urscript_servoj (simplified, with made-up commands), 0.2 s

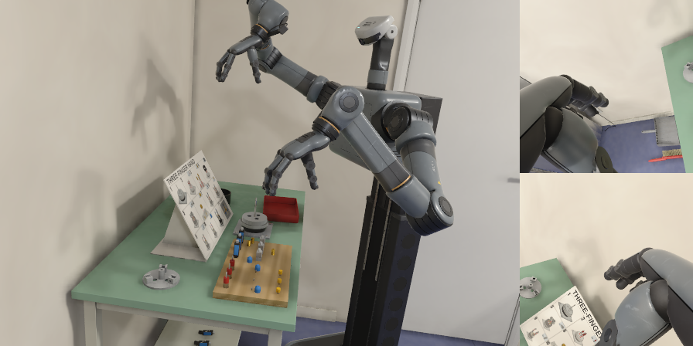R joints 102 65 -54 99 -95 98 -124, 501 -73 586, 0 0 -100, 100 0 0, 96, tips 17 -13 122, 29 106 123, 6 107 125, -18 107 121. L joints 12 48 14 132 49 -103 26, 494 353 381, 0 0 -100, -100 0 0, 96, tips 17 13 122, 29 -106 123, 6 -107 125, -18 -107 121. Torso joints 760. Base. Camera 897 1183 679, -35 -89 -29, -94 34 8
right: servoj([1.7866, 1.1377, -0.9432, 1.7233, -1.6595, 1.7161, -2.1679])
right: rq_move(0)
right: set_thumb([0.017, -0.013, 0.122])
right: set_index([0.029, 0.106, 0.123])
right: set_middle([0.006, 0.107, 0.125])
right: set_ring([-0.018, 0.107, 0.121])
left: servoj([0.2013, 0.8374, 0.2460, 2.3120, 0.8533, -1.7984, 0.4453])
left: rq_move(0)
left: set_thumb([0.017, 0.013, 0.122])
left: set_index([0.029, -0.106, 0.123])
left: set_middle([0.006, -0.107, 0.125])
left: set_ring([-0.018, -0.107, 0.121])
set_torso([0.760])
set_base([0.000, 0.000, 0.0000])

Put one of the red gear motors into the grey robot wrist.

right: servoj([1.7887, 1.1359, -0.9433, 1.7241, -1.6596, 1.7182, -2.1656])
left: servoj([0.1984, 0.8365, 0.2501, 2.3136, 0.8546, -1.7982, 0.4436])
set_base([0.000, 0.000, -0.0922])
